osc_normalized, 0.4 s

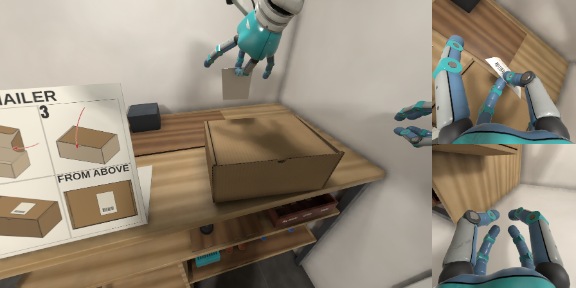R 573 -205 997, 74 46 -49, 67 -41 62, 23, tips 0 -18 123, 18 0 123, 0 18 123, -18 0 124. L 557 154 1071, 45 51 -74, 70 32 64, 0, tips 0 7 122, 76 0 122, 0 -2 121, -75 0 122. Base. Head 24 36. Camera 156 35 1152, 74 33 -59, 41 -91 0

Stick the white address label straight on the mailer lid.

[0.000, 0.000, 0.000, 0.000, 0.000, 0.000, 0.63, 0.000, 0.000, 0.000, 0.000, 0.000, 0.000, 0.000, 0.000, 0.000, 0.000, 0.000, 0.000, -0.004, -0.410, -0.053, 0.053, 0.166, 0.248, 1.00, 0.000, 0.000, 0.000, 0.000, 0.000, 0.000, 0.000, 0.000, 0.000, 0.000, 0.000, 0.000, 0.000, 0.000, 0.000, 0.000, 0.000]
